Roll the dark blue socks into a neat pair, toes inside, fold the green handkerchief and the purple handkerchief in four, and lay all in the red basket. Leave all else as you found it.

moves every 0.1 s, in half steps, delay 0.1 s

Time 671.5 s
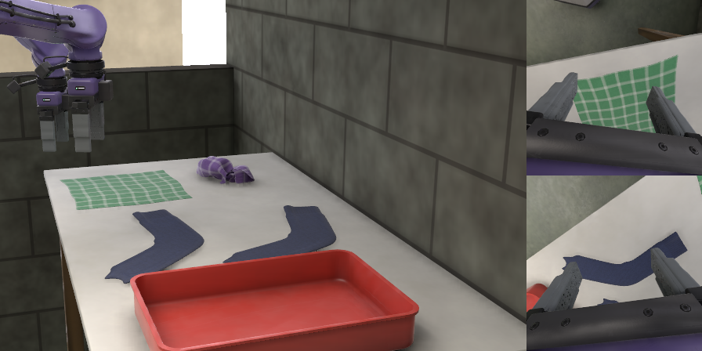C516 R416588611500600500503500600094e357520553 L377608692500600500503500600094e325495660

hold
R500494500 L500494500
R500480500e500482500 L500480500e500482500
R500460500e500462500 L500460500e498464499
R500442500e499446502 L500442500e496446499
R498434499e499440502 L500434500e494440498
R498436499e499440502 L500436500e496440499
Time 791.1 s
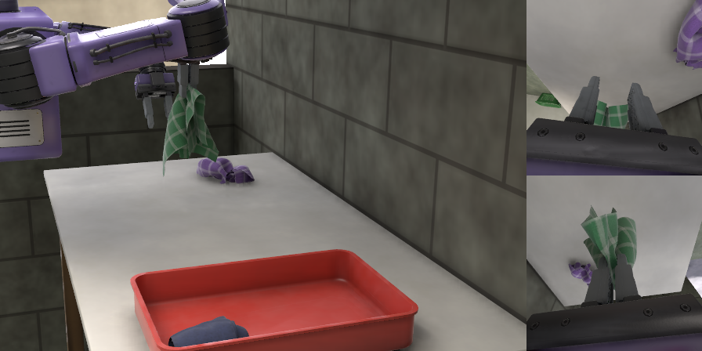C516 R458572664495599514406500466010e472529573 L436601719520582447594500534040e342545739

hold
hold
hold
hold
hold
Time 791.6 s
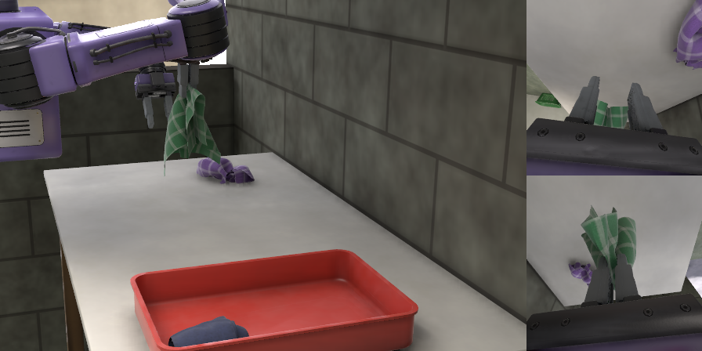C516 R458572664495599514406500466010e472529573 L436601719520582447594500534040e342545739

hold
hold
hold
hold
hold
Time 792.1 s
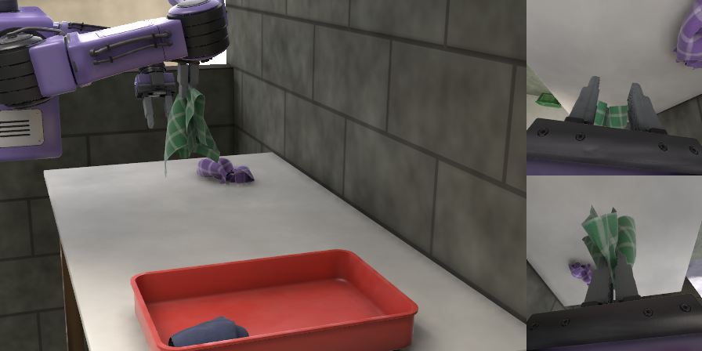C516 R458572664495599514406500466010e472529573 L436601719520582447594500534040e342545739

hold
hold
R503528492 L503502490508500503500
R506558485 L507504480517502507500
R513592468e517552466 L515508459525502510500
R519610452e521568451 L522510445531502512500
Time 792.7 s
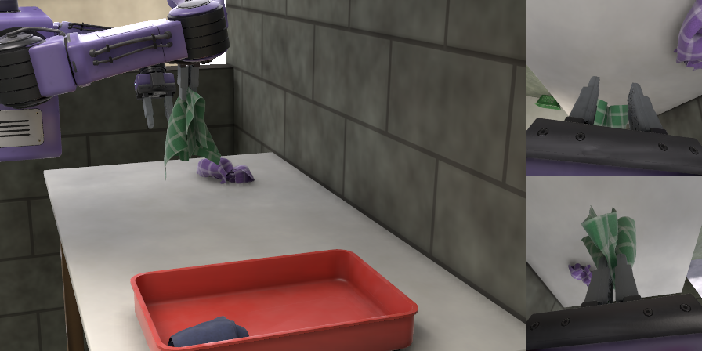C516 R458575663495599514406500466010e473530572 L436601718519584449594500534040e343545739

R525614434499502502500e521572434 L529512435532500511500
R528608424e518570424 L532512432532500511500
R528598417 L533512430529500508500
R529594412 L532514427527500510500
R529590412 L533514423526500509500
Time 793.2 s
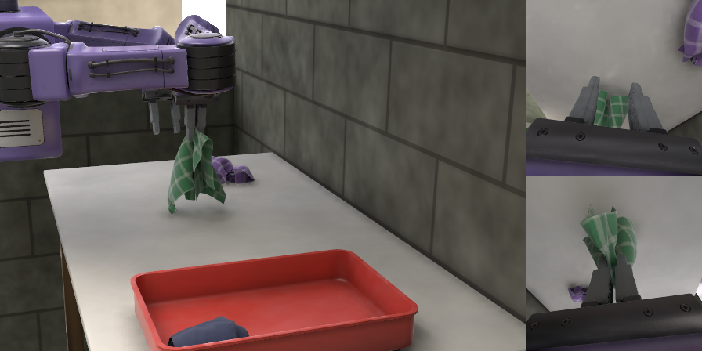C516 R463596652494599514406499467010e476543561 L441604707511594467594500533040e353545741

R530590411e495550410 L534514421526500509500
R529588412e490550414 L534512418524500507500
R529586415e485552418 L533512416523500506500
R527582418 L533512413521500508500
R527582418 L533514413520500507500e614498476
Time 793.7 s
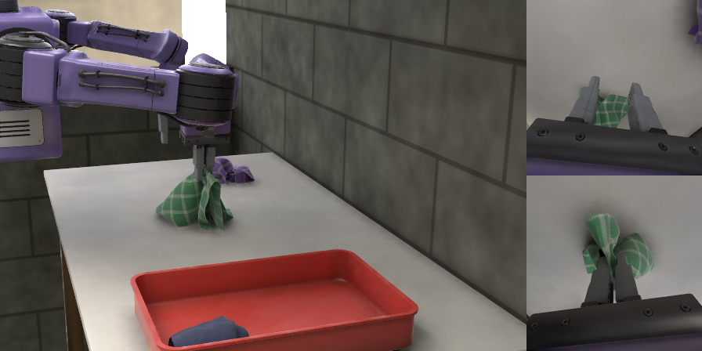C516 R469613635494599514406499467010e476553544 L448606692506598483594501533040e371544741

R527582418 L531514412520500507500e618500466
R527580421 L529514415520500507500
R525570431 L526510423518500506500
R519558442 L521510436515500503500
R512538462 L515506459
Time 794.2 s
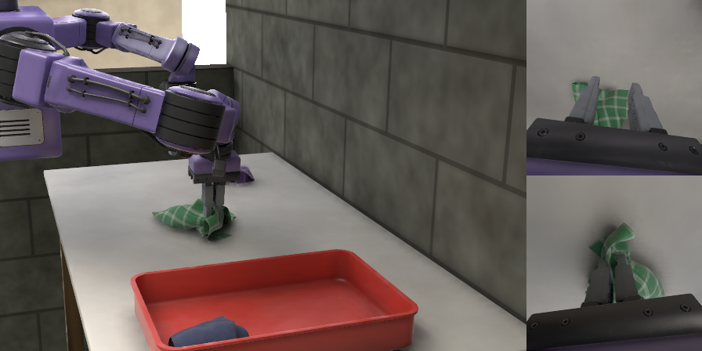C516 R474628620494599514406499467010e471559530 L454609676500600496594501533040e393543735

L508504479504500501500
R502508494
L500500500
hold
hold
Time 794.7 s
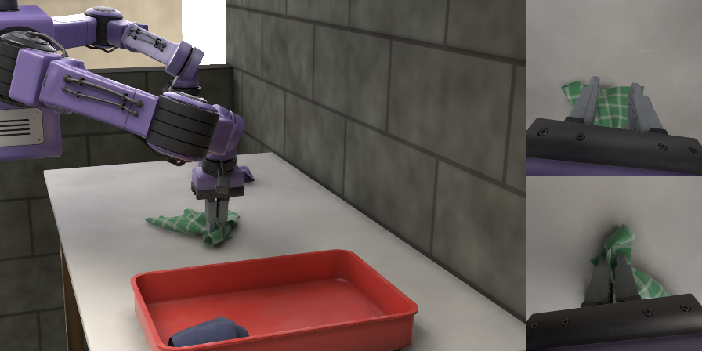C516 R475633616494599514406499467010e469560526 L456610671499600500594500533040e400542732

L497510476500498500500
L497524453500494500500
L493542421500490500500e553520467
L492556401498486499500e565526451
L492566391498484499500e571532442
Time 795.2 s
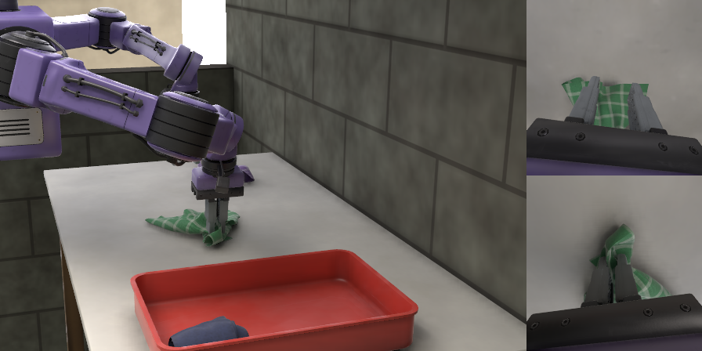C516 R475633616494599514406499467010e470560527 L455612666499600500593501536040e404542729

L490574394498482499500e568536440
L492578415e554546445
L493582441
L497582466
L499578484
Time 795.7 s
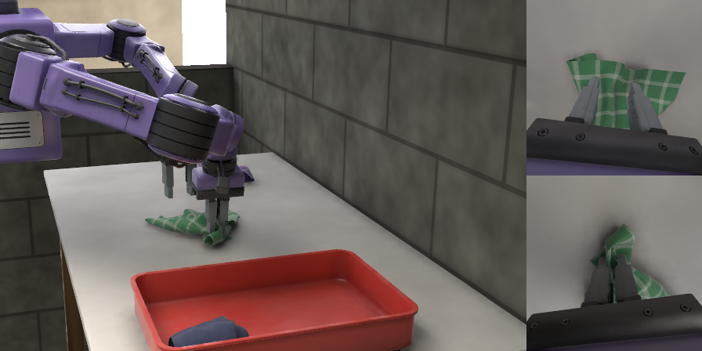C516 R476633615494599514406499467010e470561526 L454626647500600500590500544040e416550719

L499564494
L498546499e499530494
L500526500
hold
L500504500
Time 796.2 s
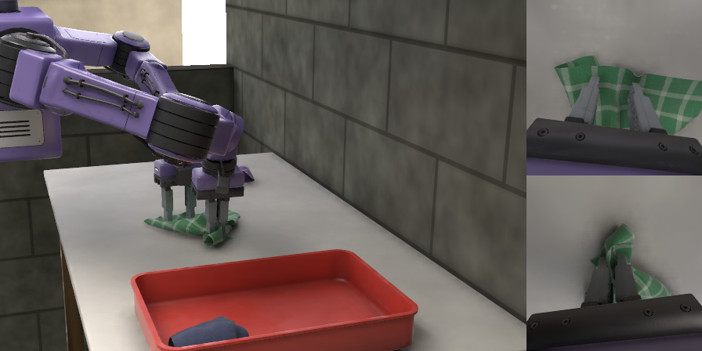C516 R476633615494599514406499467010e470561526 L454638645500600500590500545040e417556716

hold
hold
L500504500500500500493
hold
hold
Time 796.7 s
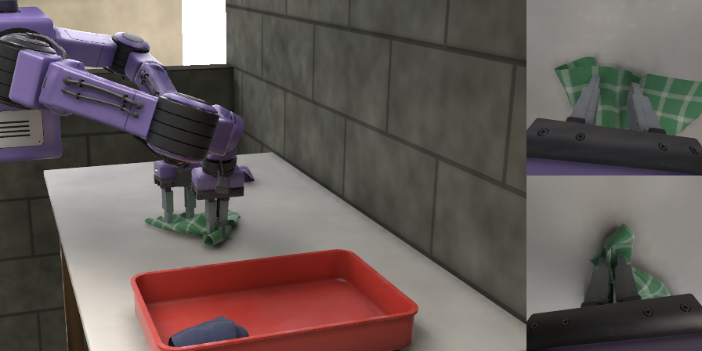C516 R475633615494599514406499467010e470561526 L454638645500600500590501544033e417557716

L500502500501500498493
hold
L500504503501500498493
hold
L500504503500500500493
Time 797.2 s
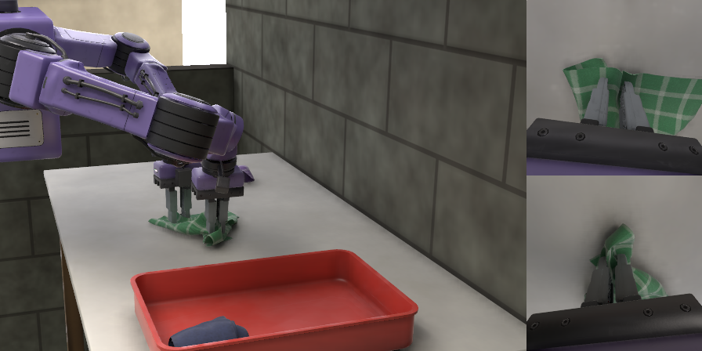C516 R475633615494599514406499467010e470561526 L454638645500600500590500545020e417557716

hold
L502504501500500500495
hold
L502504501500500500497
hold
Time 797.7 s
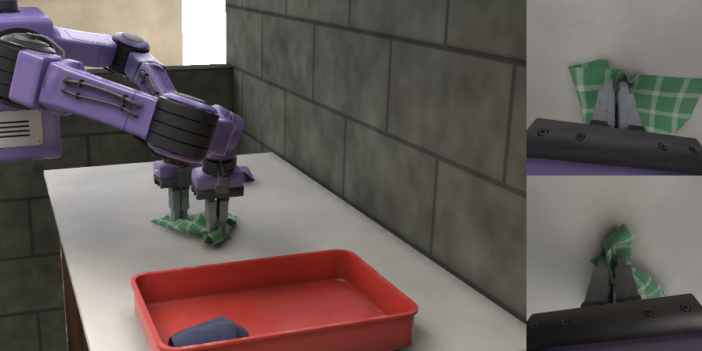C516 R475633615494599514406499467010e470561526 L454638645500600500590500545004e417556716

L499504502500500500497
hold
hold
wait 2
R501480498498492499500 L499478502498496499500
R501458498497484498500e502484497 L498450503497492498500
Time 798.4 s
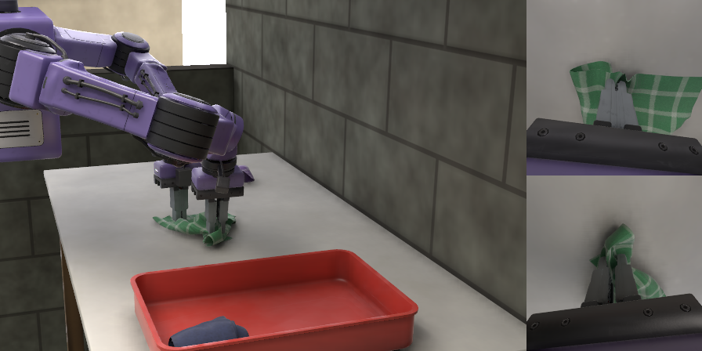C516 R475633615494599514406499467010e470561526 L454638645500600500589500545002e417556716

R502428497495472497500e506470499 L498412503495484497500e486452527
R499408494493466495500e507460500 L494384505493480495500e479442532
R487396493491464496500e510452503 L485370507491480496500e470434535
R471394492490468497500e508462506 L473370510491484499500e462432539
R441400492488488503497e510442507 L458384514491502506500e459438537
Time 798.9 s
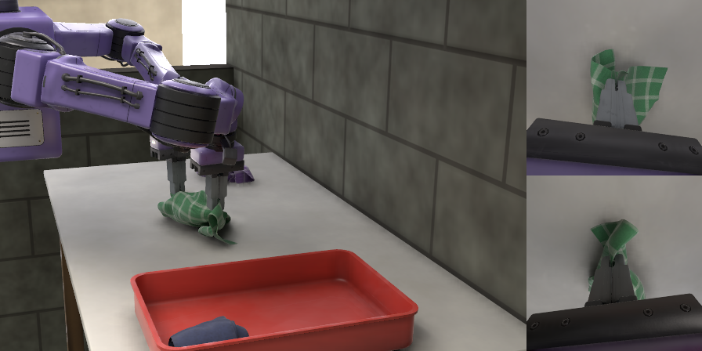C516 R475619614495599509413500450004e471555526 L453620646503600496584500554002e414548721

R417410492487510511500e509440511 L443398518492520514500e459450532
R395422491487528515500e505436513 L432416520493532520500e459460530
R385434492486534517500e510444514 L426430521495538521500e461470526
R395448491487532515500e508456513 L433446518496534519500e466478523
R417462492489524512500 L447460516497528515500
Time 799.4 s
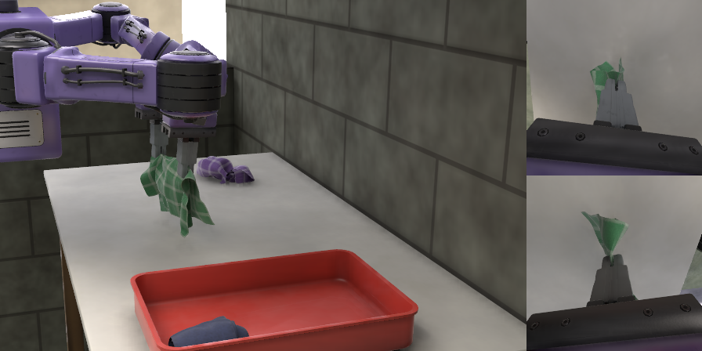C516 R459602613489599503410491457002e472545528 L442602650494599491590509542002e406539727

R447476494493516510500 L466476510
L482488504498510506500
R488496499
hold
hold
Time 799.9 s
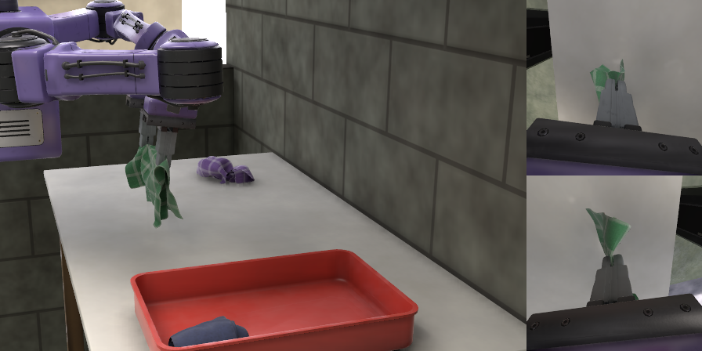C516 R450598612484599500407485466002e473540529 L436598651488599490593515533002e402537730

R500500500
hold
hold
hold
hold
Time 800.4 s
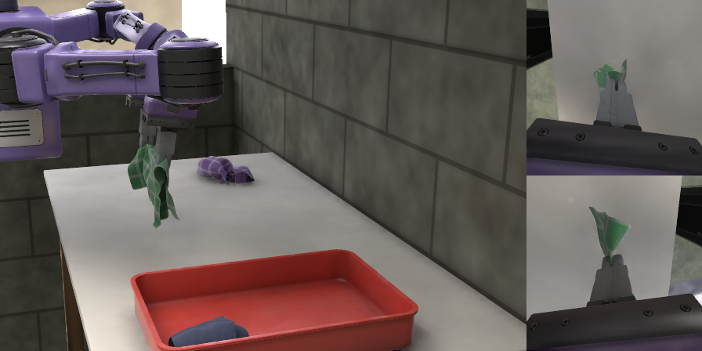C516 R450598612484599500407485466002e473540530 L436598651488599490593515533002e402537730

hold
hold
hold
hold
hold
